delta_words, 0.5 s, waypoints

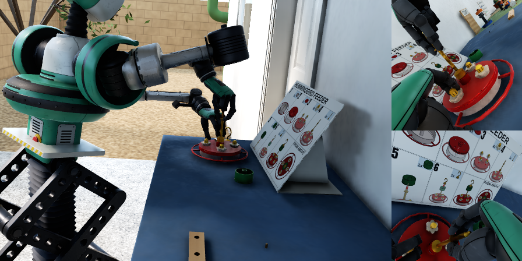R 114 321 1320, 1 100 0, 87 -1 -49, 10, tips 15 34 124, 23 58 125, 7 59 125, -10 43 56, -22 42 51. L 98 427 1396, 26 86 -45, -41 51 75, 63, tips 16 -11 124, 24 -89 125, 6 -90 125, -10 -43 56, -22 -42 50. Base. Camera 463, 2 27 96, 100 -7 0

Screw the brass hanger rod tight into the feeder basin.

R right 1 down 1 near 2 tipnear 2 cw 54 close 10t502517494i498494498m499493497r500499500l500500500 L down 7 away 1 tipleft 1 close 15t499491499i498510501m502510499r500500500l501501501 B500500500
